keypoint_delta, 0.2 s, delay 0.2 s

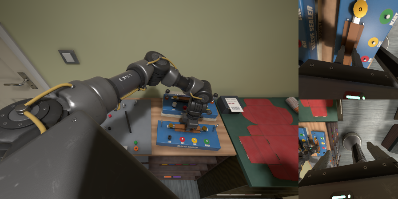R 427 235 -16, 0 100 0, 23 0 -97, 110. L 225 682 384, 0 100 0, -9 0 -100, 22. Head 40 49. Camera 1600, 0 75 66, 100 0 0

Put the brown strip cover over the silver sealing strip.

R500500500 L501505500499501506498501494
